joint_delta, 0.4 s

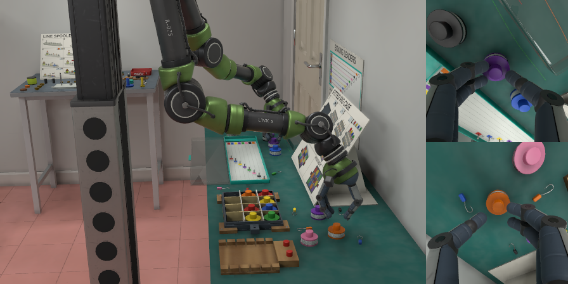R joints -3 1 80 -28 -50 -134, 521 -234 68, 0 0 -100, -86 50 0, 28, tips 0 -23 145, 12 22 147, -12 22 146. L joints 47 17 55 41 -77 77, 448 505 41, 0 0 -100, 71 -71 0, 23, tips 0 21 145, 12 -20 146, -12 -20 146. Torso joints 814. Base. Camera 173 -1568 721, 2 95 -32, 100 -3 -3

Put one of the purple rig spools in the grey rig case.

Rt500500500i500500500m500500500 L500504487502508493488t500495500i500507500m500505500 B500500500
